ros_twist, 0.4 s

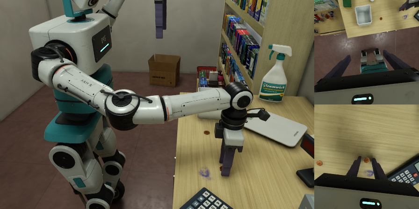R 609 -309 15, 0 0 -100, 0 -100 0, 43. L 371 39 359, 0 0 -100, 0 -100 0, 128. Camera 471 -875 573, -11 85 -51, 99 12 -2

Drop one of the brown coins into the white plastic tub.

right_twist: {linear: {x: 0.001, y: 0.000, z: -0.014}, angular: {x: 0.00, y: 0.00, z: 0.00}}
right_gripper: {position: 0.043}
left_twist: {linear: {x: 0.000, y: 0.000, z: 0.000}, angular: {x: 0.00, y: 0.00, z: 0.00}}
left_gripper: {position: 0.128}
